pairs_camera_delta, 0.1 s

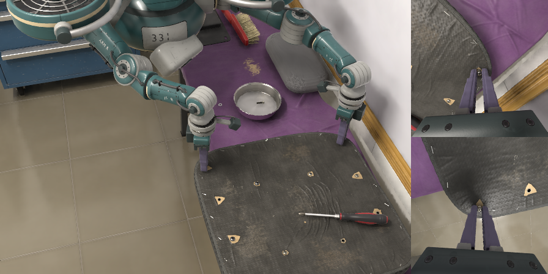R -3 73 1382, 3 69 72, -9 72 -69, 10. L 384 3 1448, 3 69 72, 53 -63 57, 10. Camera 1170, 1 -66 -75

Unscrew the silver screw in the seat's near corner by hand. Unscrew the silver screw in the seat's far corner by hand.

R: position x=+0 y=-1 z=-1 rotation rx=-1.3 ry=-21.9 rz=-22.7 grip=-10 | L: rotation rx=-1.3 ry=-21.9 rz=-22.7 grip=-10
